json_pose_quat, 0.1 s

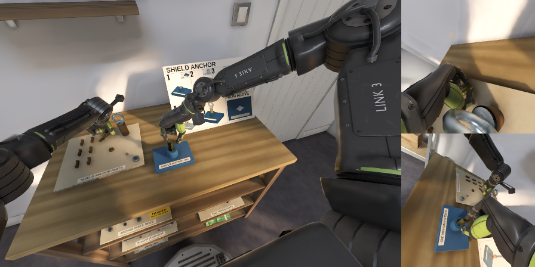R 465 -51 109, -1 8 -100, 38 92 7, 8, tips 15 30 125, 15 63 126, 7 44 74, -10 40 66, -21 39 60. L 700 220 6, 5 -5 -100, -69 -73 0, 4, tips 18 -32 107, 18 -58 108, 7 -43 66, -9 -40 59, -21 -39 53. Base. Camera 99 -27 498, 66 -23 -71, -33 -94 0
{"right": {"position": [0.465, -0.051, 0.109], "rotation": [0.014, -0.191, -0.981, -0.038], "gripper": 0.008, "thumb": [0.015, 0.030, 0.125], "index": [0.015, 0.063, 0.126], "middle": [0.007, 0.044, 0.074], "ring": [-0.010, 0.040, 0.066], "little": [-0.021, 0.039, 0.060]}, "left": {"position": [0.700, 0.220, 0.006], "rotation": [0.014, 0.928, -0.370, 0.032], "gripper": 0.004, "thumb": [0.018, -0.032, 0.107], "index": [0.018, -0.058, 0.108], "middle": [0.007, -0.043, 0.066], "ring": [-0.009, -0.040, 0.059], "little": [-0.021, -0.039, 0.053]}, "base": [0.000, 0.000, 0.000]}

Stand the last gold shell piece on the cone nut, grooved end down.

{"right": {"position": [0.465, -0.050, 0.108], "gripper": 0.009, "thumb": [0.015, 0.029, 0.125], "index": [0.014, 0.065, 0.126], "middle": [0.006, 0.044, 0.074], "ring": [-0.010, 0.041, 0.066]}, "left": {"position": [0.698, 0.220, 0.020], "rotation": [0.015, 0.921, -0.386, 0.036], "gripper": 0.000, "thumb": [0.018, -0.035, 0.104], "index": [0.020, -0.051, 0.105], "middle": [0.007, -0.043, 0.064], "ring": [-0.009, -0.041, 0.057], "little": [-0.021, -0.040, 0.052]}}
